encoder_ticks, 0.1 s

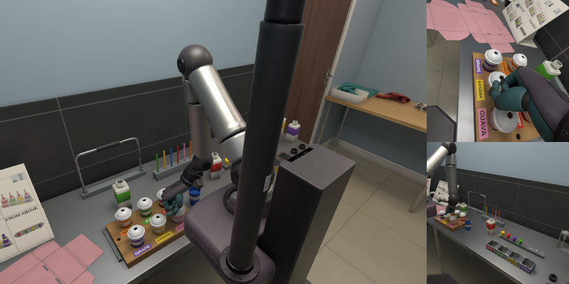R joints 1 50 -6 133 -79 -44 17, 319 96 109, -18 11 -98, 50 87 0, 0, tips 35 65 102, 21 42 64, 5 41 65, -10 38 59, -22 37 55. Torso joints 814. Base. Camera -253 426 828, 64 -57 -52, -64 -77 5
2060,2611,1976,3559,1148,1548,2244,0,35,65,102,21,42,64,5,41,65,-10,38,59,-22,37,55,814,0,0,2048

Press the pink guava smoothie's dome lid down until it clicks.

2106,2633,1926,3539,1069,1511,2244,0,35,65,101,21,42,64,6,41,64,-10,38,59,-21,36,55,815,0,0,2048
